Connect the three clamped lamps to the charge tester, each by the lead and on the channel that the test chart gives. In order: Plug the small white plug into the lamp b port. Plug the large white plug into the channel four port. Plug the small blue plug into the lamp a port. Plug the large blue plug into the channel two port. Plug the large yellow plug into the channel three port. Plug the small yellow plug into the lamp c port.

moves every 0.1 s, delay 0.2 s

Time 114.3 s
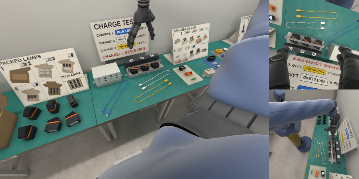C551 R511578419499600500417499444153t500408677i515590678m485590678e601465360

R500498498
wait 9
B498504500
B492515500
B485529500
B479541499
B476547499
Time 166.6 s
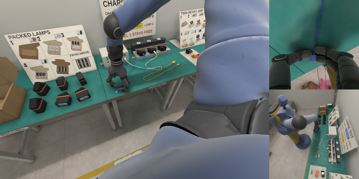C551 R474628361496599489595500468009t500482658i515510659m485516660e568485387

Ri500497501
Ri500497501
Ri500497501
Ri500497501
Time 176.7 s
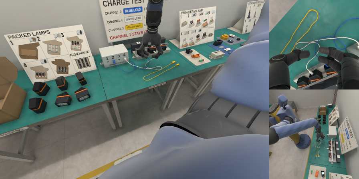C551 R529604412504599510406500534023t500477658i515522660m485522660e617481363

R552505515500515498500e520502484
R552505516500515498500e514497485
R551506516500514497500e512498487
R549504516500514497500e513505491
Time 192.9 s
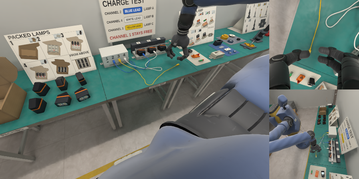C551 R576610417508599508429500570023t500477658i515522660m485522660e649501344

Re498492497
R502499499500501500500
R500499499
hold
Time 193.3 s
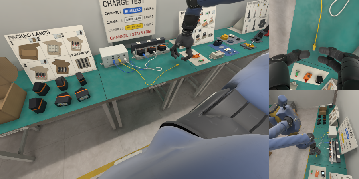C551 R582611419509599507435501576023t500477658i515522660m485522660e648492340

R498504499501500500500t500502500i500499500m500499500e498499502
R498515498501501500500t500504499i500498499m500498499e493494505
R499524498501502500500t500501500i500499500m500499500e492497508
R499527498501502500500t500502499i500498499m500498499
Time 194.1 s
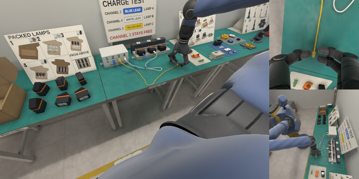C551 R582624419510599508438500579019t500479658i515520660m485520659e645493344

R499504499t500499501i500500501m500500501
R499500499i500501501
hold
Ri500503502
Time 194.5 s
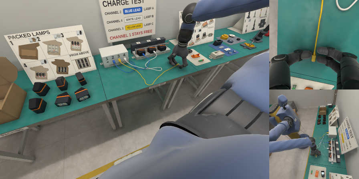C551 R582628419509599508439499579015t500481658i515517659m485519659e646496345

hold
Rt500505500i500497502m500495500
R499499500500501499500
Rt500505500i500496501m500495500
Rt500504500i500496501m500495500
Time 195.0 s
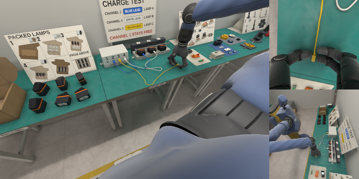C551 R582628419509599508439499579013t500481659i515517659m485517660e646497345

R501499499t500503500i500496501m500495500
Rt500503500i500496501m500495500
Rt500498500i500496501m500500499
Ri500495500
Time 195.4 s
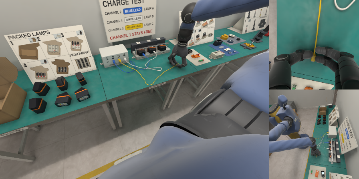C551 R582628419510599508439500580005t500485659i515512660m485513661e646496346

Rt500499499i500495500
Ri500495500
Ri500496501
Rt500503499i500501500m500499500
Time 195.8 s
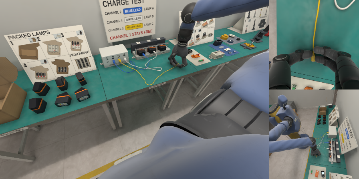C551 R582628419510599508439500580004t500484659i515506659m485513660e646496346

Rt500505498i500500499m500497499
Rt500507497i500498498m500495498
hold
hold
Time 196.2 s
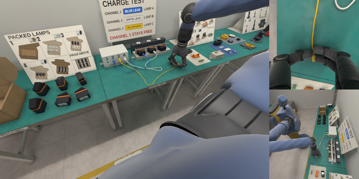C551 R582628419510599508439500580003t500485659i515506659m485513660e646496346

hold
hold
R500497498500499500500
R500494498500498500500
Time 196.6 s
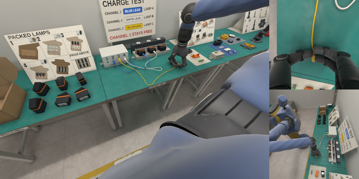C551 R582628419510599508439500580002t500485659i515506659m485513660e646496346

R500488499500497500500
R499482500500495500500t500503498i500499500m500497499
R498478500500488500500
R498476501500478499500e497483490
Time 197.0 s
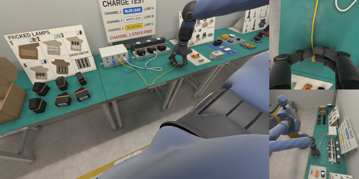C551 R582625419510599508437500577002t500485659i515506659m485513660e646495345

R497475503500471498500e496481490
R495475506500468498500t500504498i500498499e496483491
R493479509500468499500m500496499e497488494
R492484513500468499500t500505497i500497498e495491499
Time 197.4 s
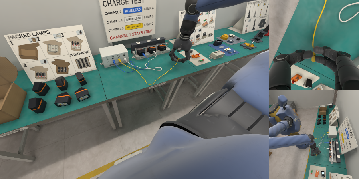C551 R581615421508599511415501553002t500485659i515506660m485513660e644487341

R490491517501469499500m500495498e495496504
R489498520501468499500t500506497i500496498e494501509
R489505519501468499500e496505510
R491510518502468500500e497507510
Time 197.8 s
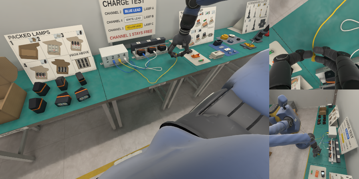C551 R577611427504599515400503509002t500485659i515506659m485513660e642482340

R492510516502472500500e498508510
R493508515502477500500
R494505511501485500500
R497501504501493500500
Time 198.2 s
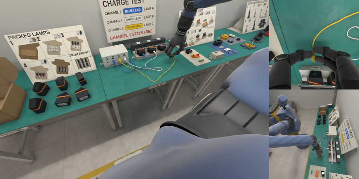C551 R573615435499599516406504466002t500485660i515505659m485513660e639483344

Ri500497499
Rt500504498i500498500m500497499
Ri500499500
hold
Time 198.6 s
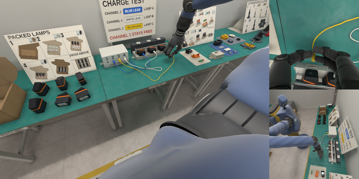C551 R572616437497598517410505457002t500485660i515505660m485513660e638484346

Ri500498499
R498497504500501499500
R494494514500502498500
R490495522500503496500e476500525
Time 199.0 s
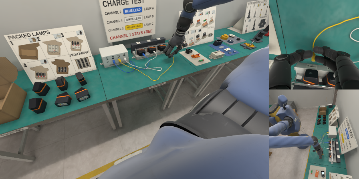C551 R572616437497598517410505458002t500485660i515506660m485513661e638484346

R488500524500504495500e472503530
R490503522500504494500e470502529
R492501517500504495500
R494499510500503497500
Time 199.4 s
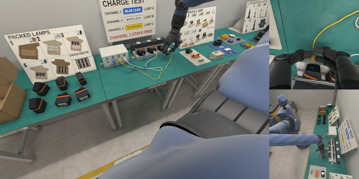C551 R569616447504599516408510462002t500485660i515506660m485513661e629483354

hold
hold
R500498498501500500500
hold
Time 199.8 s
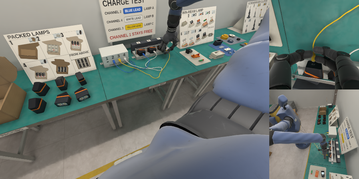C551 R567616450508598515407513465002t500485660i515506660m485513661e621482360

hold
R500498499
hold
hold
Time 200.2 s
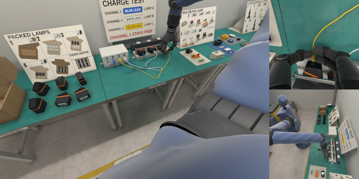C551 R567616450508598516407514465002t500485660i515506660m485513661e621482360

R500498499
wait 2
R499498502500500499500
R497499505500499498500
R496499505
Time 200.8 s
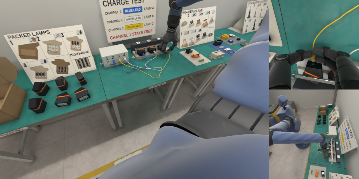C551 R567616451508598516407514465002t500485660i515506660m485513661e621482360

R497499504501500499500
R499497502
R499498501
R499498501m500496498
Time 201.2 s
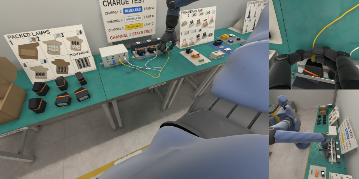C551 R566616453510598516408516465002t500485660i515506660m485513661e618481362

Rt500505497i500497498
Rm500495498
R499498500t500506497i500496498
Rt500506496m500495497
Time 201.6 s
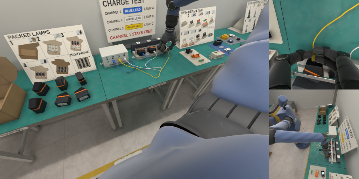C551 R566616454510598517408516465002t500485660i515506660m485513661e617481363

Rt500507496i500496498m500494497
R500498497
R501498495
R501497494t500506496m500495497
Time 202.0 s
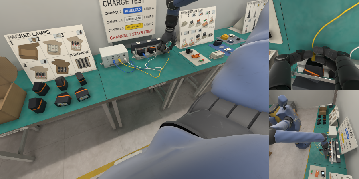C551 R566616454510598517408516465001t500485660i515505660m485513661e617481363

R500496496
R499496499t500505497i500497499m500495498
R498497501t500504498i500498499m500496499
R498498502
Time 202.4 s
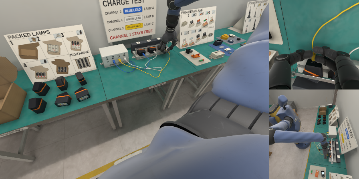C551 R566616452510598517408516465001t500485660i515505660m485513661e619481361

R498498502m500496498
R499498501
Rt500505497
Ri500497498
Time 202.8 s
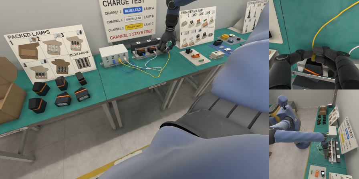C551 R566615453510598517408516465002t500485660i515505661m485512661e617480362

Rt500506497m500495498
Rt500506496i500496498m500495497
R499498502t500507496m500494497
R498497504
R497497505
R497497506500500500500
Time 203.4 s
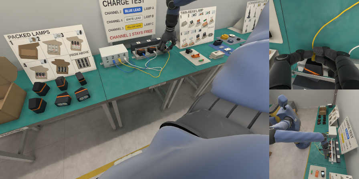C551 R566615454510598517408516465001t500485660i515505660m485513661e617480363

R496497507
R496497508
R497497505
hold
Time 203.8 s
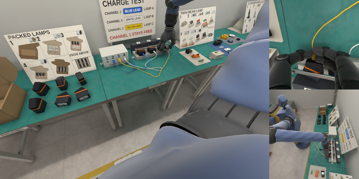C551 R565615456510598516408516465001t500485660i515505660m485513661e615480364

R499498501
R500499498
hold
hold
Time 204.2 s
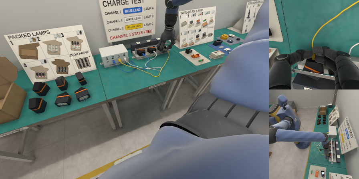C551 R565615456511598516408516465001t500485660i515505660m485513661e615480364

hold
Rt500506496i500497497m500495497
Rt500501497i500504498m500500498
Rt500495499i500512499m500505499
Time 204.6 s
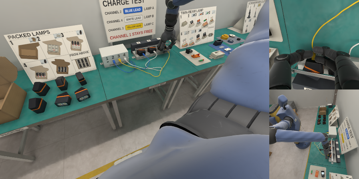C551 R565615455510598517408516465001t500485660i515505661m485512661e616480363

Rt500494500i500513500m500507499
Rt500494500i500512501
Rt500497500i500506501
Ri500502500
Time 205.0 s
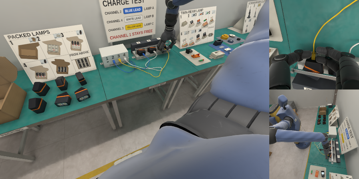C551 R565615455510598517408516465014t500481659i515516660m485517660e616480363

hold
R500494497
R501486495
R503476491
R505468486
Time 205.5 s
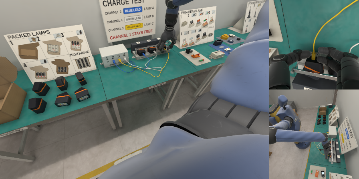C551 R565615455510598516408516465019t500479659i515520660m485519660e616480363

R507463480
R510460473
R512462469
R513465466
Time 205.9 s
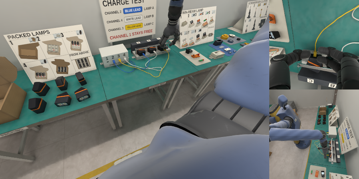C551 R567603450510598517408516465019t500479659i515520660m485519660e621475355

R513470467
R511476472e512490477
R507484480
R503492490
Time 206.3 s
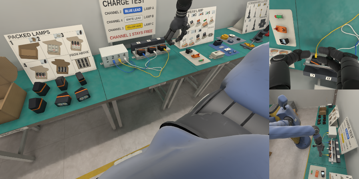C551 R572589437510598518408515465019t500479659i515520660m485519660e630470342

hold
hold
hold
hold
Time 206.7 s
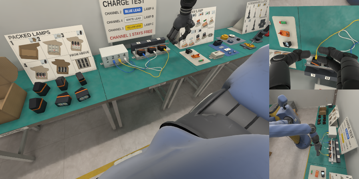C551 R574585432510598517408515465019t500479659i515520660m485519660e632468337

hold
hold
hold
hold
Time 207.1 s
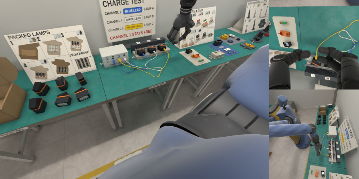C551 R574585432510598516408516465019t500479659i515520660m485519660e632468337

hold
hold
hold
hold
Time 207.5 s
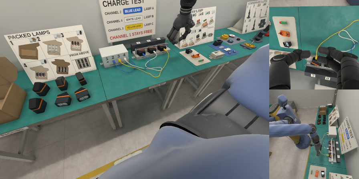C551 R574585432510598516408516465019t500479659i515520660m485519660e632468337

done
